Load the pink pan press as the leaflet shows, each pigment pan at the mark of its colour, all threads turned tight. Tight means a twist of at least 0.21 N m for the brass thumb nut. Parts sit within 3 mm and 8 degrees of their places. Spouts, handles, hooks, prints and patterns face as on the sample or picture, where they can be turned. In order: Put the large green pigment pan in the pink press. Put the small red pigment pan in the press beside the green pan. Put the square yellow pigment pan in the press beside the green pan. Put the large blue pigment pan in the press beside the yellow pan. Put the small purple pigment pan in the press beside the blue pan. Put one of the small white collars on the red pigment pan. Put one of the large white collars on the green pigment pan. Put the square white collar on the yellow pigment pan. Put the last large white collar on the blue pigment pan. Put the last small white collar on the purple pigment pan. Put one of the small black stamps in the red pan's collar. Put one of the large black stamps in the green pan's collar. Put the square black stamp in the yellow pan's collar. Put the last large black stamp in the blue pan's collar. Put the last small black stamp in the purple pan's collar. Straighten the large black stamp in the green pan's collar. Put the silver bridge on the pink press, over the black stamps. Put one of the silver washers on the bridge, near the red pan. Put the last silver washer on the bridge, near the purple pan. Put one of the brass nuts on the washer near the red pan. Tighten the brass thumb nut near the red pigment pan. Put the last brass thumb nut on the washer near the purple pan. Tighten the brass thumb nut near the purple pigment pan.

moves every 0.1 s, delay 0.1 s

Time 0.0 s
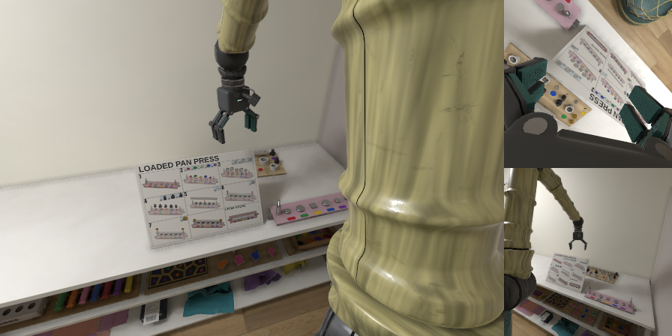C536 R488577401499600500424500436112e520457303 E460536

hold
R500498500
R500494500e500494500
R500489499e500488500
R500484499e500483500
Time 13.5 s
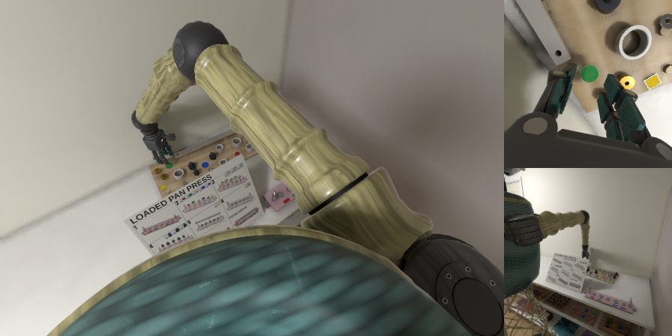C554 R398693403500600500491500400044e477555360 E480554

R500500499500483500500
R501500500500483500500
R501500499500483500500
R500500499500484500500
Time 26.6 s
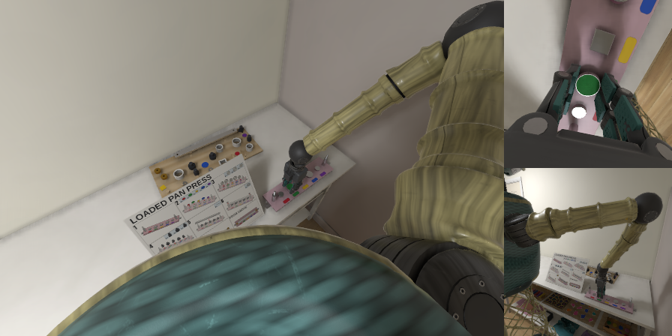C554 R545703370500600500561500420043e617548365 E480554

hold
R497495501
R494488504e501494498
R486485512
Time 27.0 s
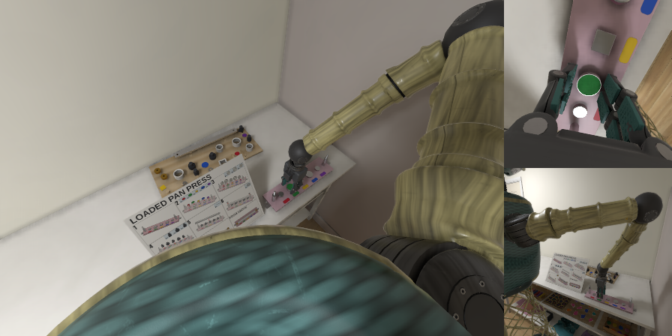C554 R544700371500600500561500421044e617547365 E480554

R475485523500501500500
R467486531500501500490e471490513
R464490533500502500500e469496514
R464493533e467499515
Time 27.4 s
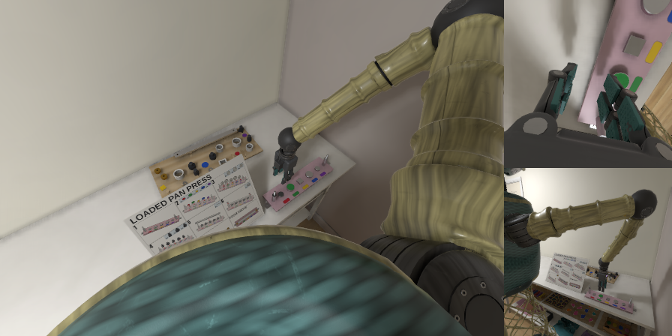C554 R531695383500600500559500419034e606543370 E480554

R464494534500501500500e469501514
R464495534500502500500e470504513
R464495534e470506512
R464495534501501500500e471506511
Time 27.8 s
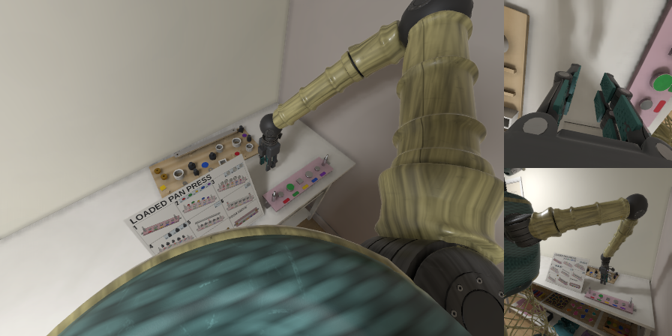C554 R515693398500600499557499418034e591545376 E480554

R464495534501502500500e471507510
R464496533e470509510
R464496534501501501500e471510509
R465499533501501501500e472511508
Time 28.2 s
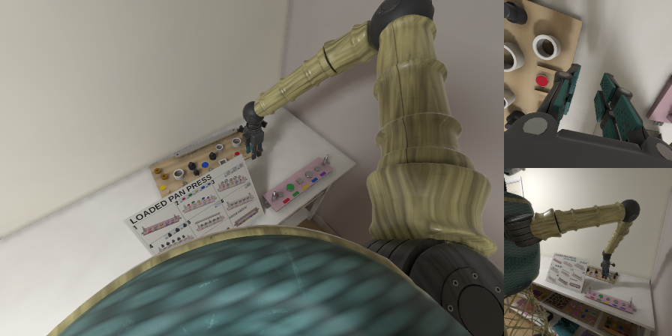C554 R499691413500600500556499417034e578549380 E480554

R466502532500502500500e471516508
R473507525
R484511515
R492510507
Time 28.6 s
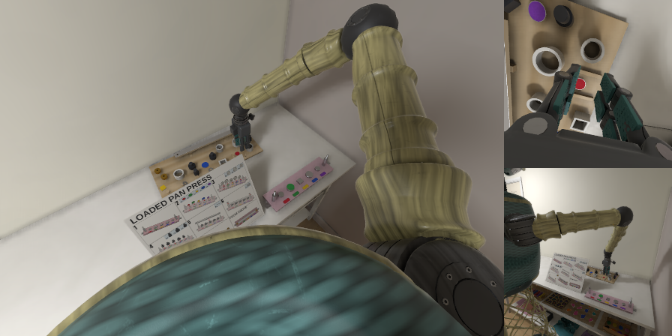C554 R487694424500600499554499416034e567556383 E480554

hold
hold
hold
hold
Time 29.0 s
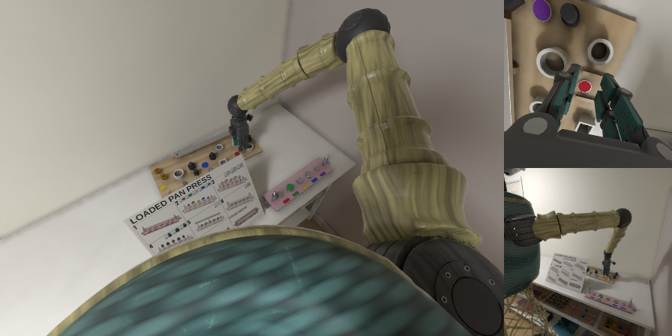C554 R487695425500600499554500416034e566557384 E480554

R500500500
hold
R501500499
hold
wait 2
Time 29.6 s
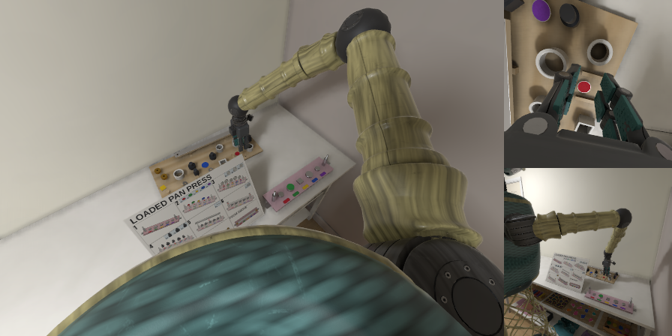C554 R487695425500600500554500416034e566556384 E480554

R500504500
R500508500
R500513499
R500516499
R500517499
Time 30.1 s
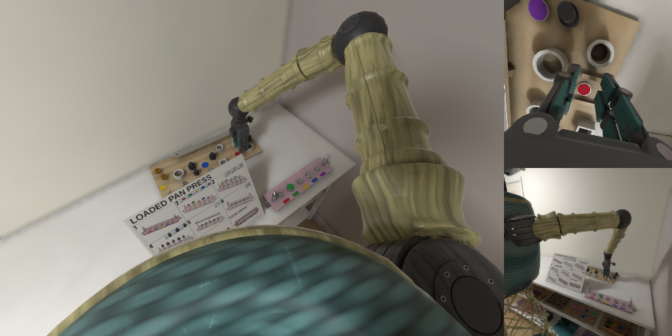C554 R487700425500600499554499416034e564560384 E480554

R499515500e499512501
R499510500
R500507500
R501508500501501500486
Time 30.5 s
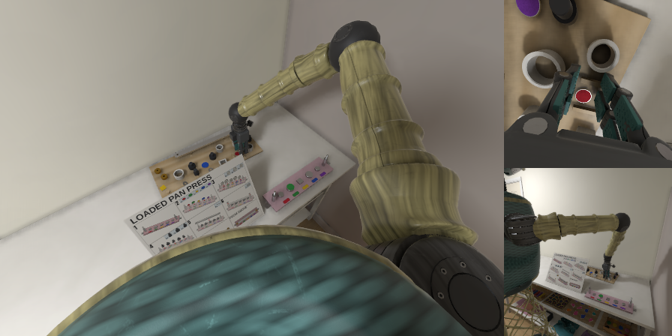C554 R487704425500600499554499416034e563563385 E480554

hold
hold
hold
hold
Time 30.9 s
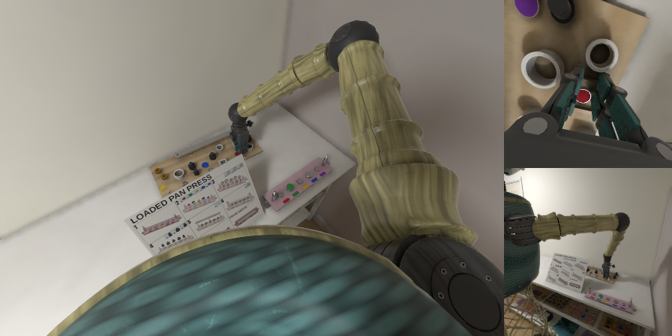C554 R487704425501600500553499415022e563563385 E480554

hold
R499502500502499498512
R499497500504499495500
R498493499506500491500
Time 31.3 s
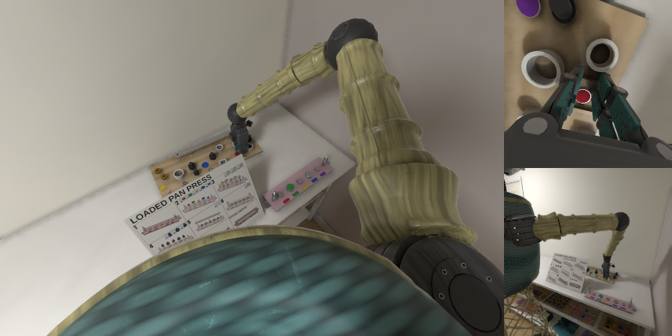C554 R487704424505600502554499416034e560560384 E480554

R497489498509500488500
R496490497510500486500
R496493498510500485500e454486496
R496497499509500485500
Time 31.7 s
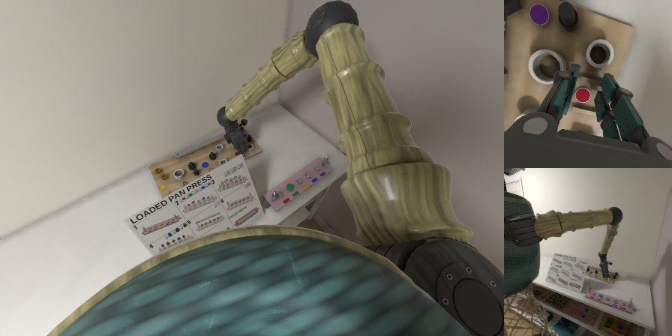C554 R486700424524596516554500416034e542552384 E480554

R497498499509500485500
R497498498509500486500
R496498498507500488500
R497499499504500493500
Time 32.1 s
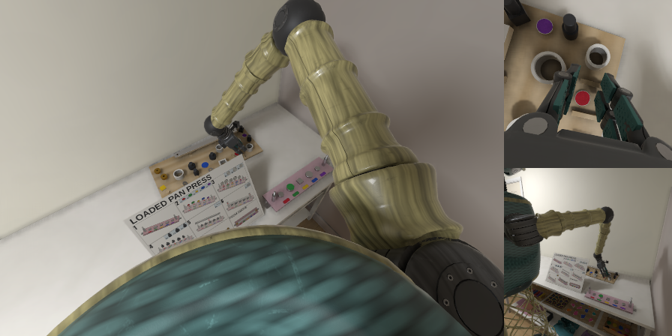C554 R485700423542587527554500416034e524551381 E480554

hold
R501500500
hold
hold
